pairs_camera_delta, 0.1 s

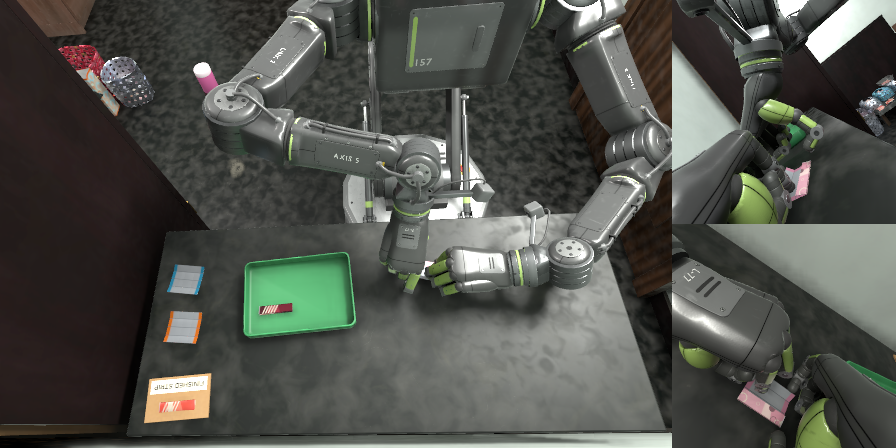R 141 74 760, 12 32 94, -21 93 -30, 29, tips 16 16 107, 16 77 108, 6 44 74, -10 40 66, -21 39 60. L 177 92 748, -53 36 77, 85 26 47, 0, tips 21 -44 80, 17 -48 125, 6 -43 74, -10 -40 67, -22 -39 60. Base. Camera 1512, -9 -44 -89

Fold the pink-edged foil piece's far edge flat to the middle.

R: position x=+0 y=+0 z=+1 rotation rx=+0.1 ry=+0.0 rz=+0.0 grip=-1 thumb thumb_x=+0 thumb_y=-1 thumb_z=+0 index index_x=+0 index_y=+0 index_z=-1 middle middle_x=+0 middle_y=+0 middle_z=+0 ring ring_x=+0 ring_y=+0 ring_z=+0 little little_x=+0 little_y=+0 little_z=+0 | L: position x=+1 y=+3 z=+5 rotation rx=+0.1 ry=+0.4 rz=-0.3 thumb thumb_x=+0 thumb_y=-1 thumb_z=+0 index index_x=+0 index_y=-1 index_z=+0 middle middle_x=+0 middle_y=+0 middle_z=+0 ring ring_x=+0 ring_y=+0 ring_z=+0 little little_x=+0 little_y=+0 little_z=+0 | base forward=+0 left=+0 turn_left=+0.0
